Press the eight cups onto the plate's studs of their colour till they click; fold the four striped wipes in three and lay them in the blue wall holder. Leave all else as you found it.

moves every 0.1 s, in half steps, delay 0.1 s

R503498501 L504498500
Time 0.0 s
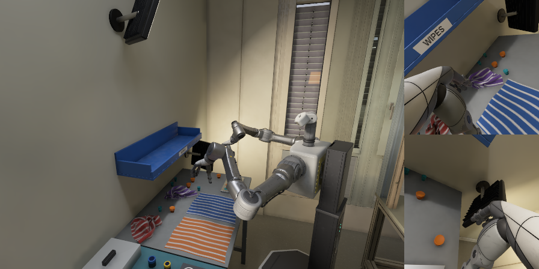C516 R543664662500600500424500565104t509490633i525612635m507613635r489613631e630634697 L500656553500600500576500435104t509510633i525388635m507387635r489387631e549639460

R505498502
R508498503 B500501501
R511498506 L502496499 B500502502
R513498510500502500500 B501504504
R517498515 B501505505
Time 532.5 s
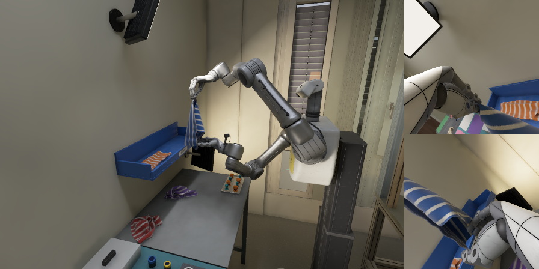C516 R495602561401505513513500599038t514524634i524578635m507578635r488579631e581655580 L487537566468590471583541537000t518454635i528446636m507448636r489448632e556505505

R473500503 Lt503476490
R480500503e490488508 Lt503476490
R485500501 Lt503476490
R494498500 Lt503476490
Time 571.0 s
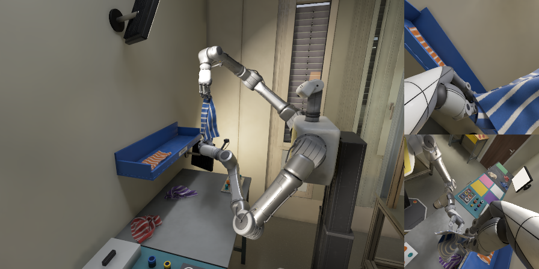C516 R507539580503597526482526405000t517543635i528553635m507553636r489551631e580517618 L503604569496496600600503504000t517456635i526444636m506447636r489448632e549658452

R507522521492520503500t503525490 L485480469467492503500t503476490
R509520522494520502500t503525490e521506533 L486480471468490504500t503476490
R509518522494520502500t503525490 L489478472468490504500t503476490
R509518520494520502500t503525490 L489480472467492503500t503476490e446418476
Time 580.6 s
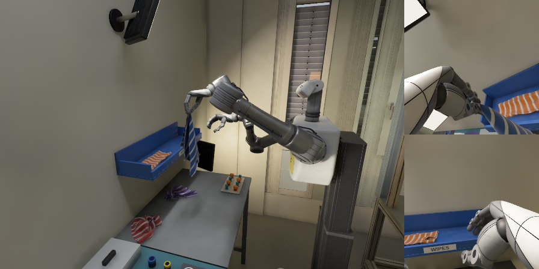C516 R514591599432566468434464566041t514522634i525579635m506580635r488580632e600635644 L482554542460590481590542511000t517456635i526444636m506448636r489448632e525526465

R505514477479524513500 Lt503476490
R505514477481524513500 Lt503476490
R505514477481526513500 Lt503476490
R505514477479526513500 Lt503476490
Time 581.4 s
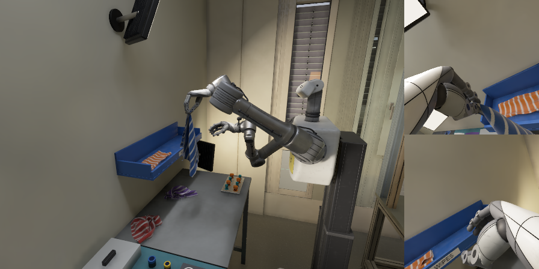C516 R515596592411542480469478593041t514522634i525579635m506580635r488580632e595652621 L482554542460590481590542511000t517456635i526444636m506448636r489448632e525526465

R503514478479526513500e494540413 Lt503476490
R504512475479526513500e496536411 Lt503476490
R505512477481524513500e497526427 Lt503476490
R504510480483520512500 Lt503476490
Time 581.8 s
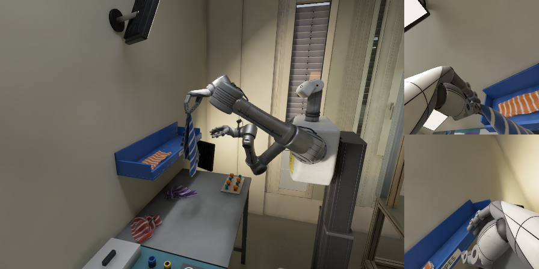C516 R516599588405531492488491599041t514522634i525579635m506580635r488580632e593659605 L482554542460590481590542511000t517456635i526444636m506448636r489448632e525526465

R501508485486516509500 Lt503476490
R503506491490512508500 Lt503476490
R504504494495508504500 Lt503476490
R503500497 Lt503476490
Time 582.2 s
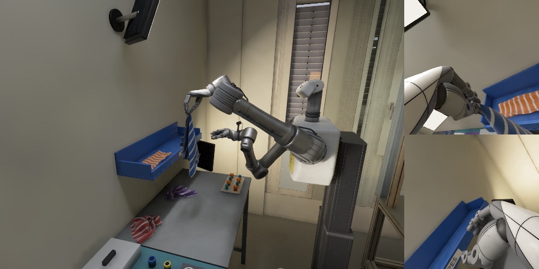C516 R516600585403524500499499600041t514522634i525579635m506580635r488580632e593662595 L481554541460590481590542511000t517456635i526444636m506448636r489448632e525527465

Lt503476490
Lt503476490
Lt503476490
Lt503476490
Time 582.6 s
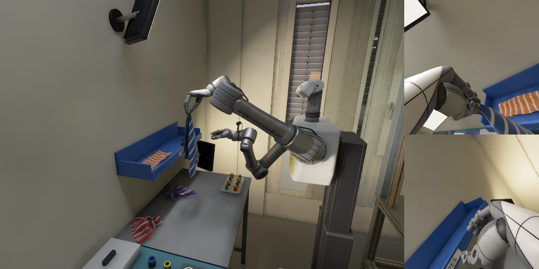C516 R516600585403524500500500600041t514522634i525579635m506580635r488580632e592662594 L482554541460590481590542511000t517456635i526444636m506448636r489448632e525527465

Lt503476490
R503498501 Lt503476490
Lt503476490
Lt503476490
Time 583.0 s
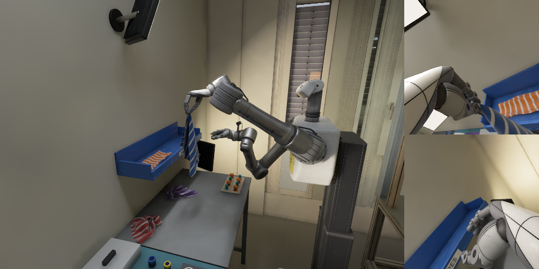C516 R516600585403524500500500600041t514522634i525579635m506580635r488580632e592662595 L482554541460590481590542511000t517456635i526444636m506448636r489448632e525527465

Lt503476490
Lt503476490
Lt503476490
Lt503476490
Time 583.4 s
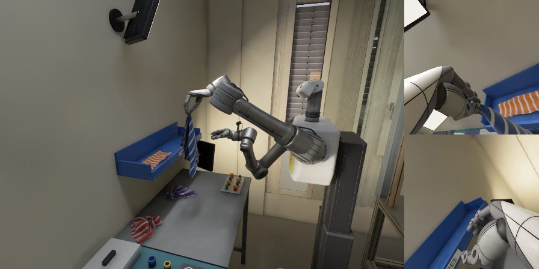C516 R516600586403524500500500600041t514522634i525579635m506580635r488580632e593662595 L482554541460590481590542511000t517456635i526444636m506448636r489448632e525527465

Lt503476490
Lt503476490
Lt503476490
Lt503476490
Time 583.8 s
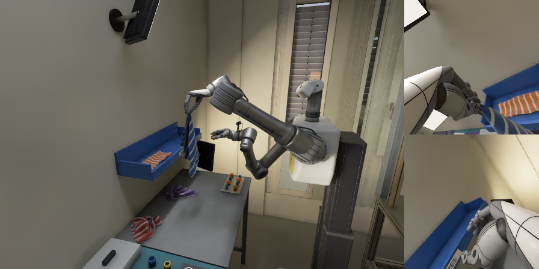C516 R516600585403524500500500600041t514522634i525579635m506580635r488580632e593662595 L482554541460590481590542511000t517456635i526444636m506448636r489448632e525527465

Lt503476490
Lt503476490
Lt503476490
Lt503476490
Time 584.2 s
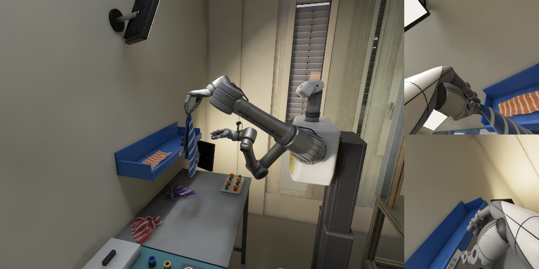C516 R516600585403524500500500600041t514522634i525579635m506580635r488580632e593662595 L482554541460590481590542511000t517456635i526444636m506448636r489448632e525527465

Lt503476490
Lt503476490
Lt503476490
Lt503476490
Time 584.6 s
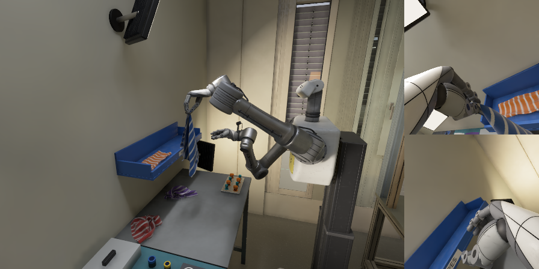C516 R516600585403524500500500600041t514522634i525579635m506580635r488580632e592662595 L482554541460590481590542511000t517456635i526444636m506448636r489448632e525527465

Lt503476490
Lt503476490
Lt503476490
Lt503476490
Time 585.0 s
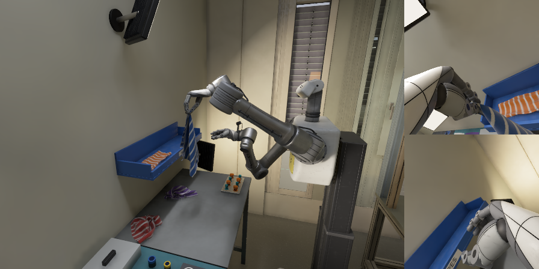C516 R516600585403524500500500600041t514522634i525579635m506580635r488580632e592662595 L482554541460590481590542511000t517456635i526444636m506448636r489448632e525527465

Lt503476490
Lt503476490
Lt503476490
Lt503476490
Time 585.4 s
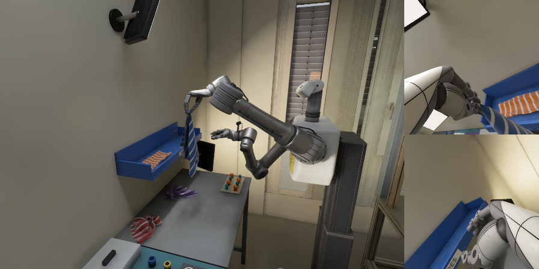C516 R516600585403524500500500600041t514522634i525579635m506580635r488580632e592662595 L482554541460590481590542511000t517456635i526444636m506448636r489448632e525527465

Lt503476490
Lt503476490
Lt503476490
L504496501499508498500t503476490e506490492
L504494501499516498500t503476490e514480479
L508492499499526498500t503476490
L510490499499532496500t503476490
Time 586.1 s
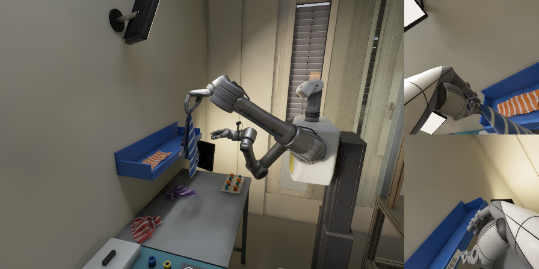C516 R516600586403524500500500600041t514522634i525579635m506580635r488580632e593662595 L482553542460590483591541506000t517456635i526444636m506448636r489448632e526524462

L509492501500536494500t503476490
L507492502501536496500t503476490e499508452
L507492502501536496500t503476490e499512452
L509490501501536496500t503476490e494524456
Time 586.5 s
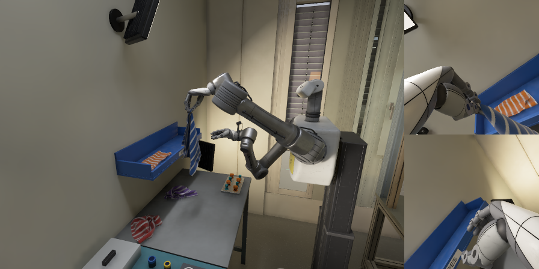C516 R516600585403524500500500600041t514522634i525579635m506580635r488580632e593662595 L483552543460591492591539484000t517456635i526444636m506448636r489448632e527525453

L509492501500536494500t503476490e492530458
L509490501500536494500t503476490
L507490502501536496500t503476490
L508492504501536496500t503476490
